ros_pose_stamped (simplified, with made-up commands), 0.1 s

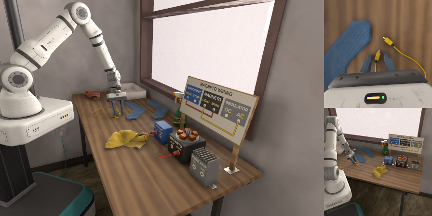R 328 377 15, 27 -24 -93, -66 -75 0, 36. Base. Camera 863 -562 449, -25 90 -35, 96 28 5
pose: {position: {x: 0.3283, y: 0.3774, z: 0.0153}, orientation: {x: 0.920, y: -0.347, z: 0.171, w: 0.065}}
gripper: {position: 0.0357}
base: {forward: 0.0000, left: 0.0000, turn_left: 0.000}

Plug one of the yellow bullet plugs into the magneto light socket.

pose: {position: {x: 0.3283, y: 0.3776, z: 0.0157}, orientation: {x: 0.920, y: -0.347, z: 0.171, w: 0.065}}
gripper: {position: 0.0000}
